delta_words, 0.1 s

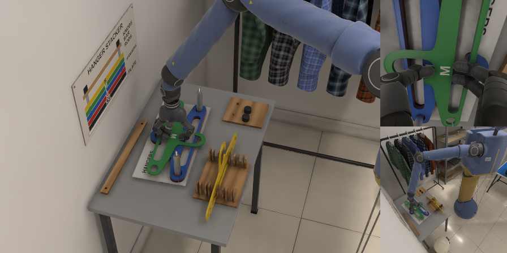R -120 1696 1644, 0 100 0, -97 0 22, 37, tips 0 -31 158, 15 29 160, -15 29 160. Base. Camera 2504, -2 71 71, 100 3 0

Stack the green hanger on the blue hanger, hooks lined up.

R left 1 up 12 close 16t500503499i500498499m500497500 B500500500
